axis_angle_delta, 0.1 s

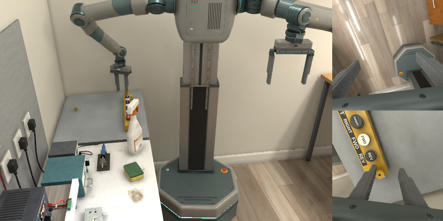R -174 -495 87, 0 0 -100, -30 -95 0, 50. L 501 304 443, 0 0 -100, 0 -100 0, 128. Base. Camera 1694 -130 948, -88 -4 -48, -4 100 -1

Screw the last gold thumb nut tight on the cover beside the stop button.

right position: 2.7 -5.9 -0.1; rotation: 0.00 0.00 1.00 23.3; gripper: 5.1
left position: 0.0 0.0 0.0
base: 0.0 0.0 0.0
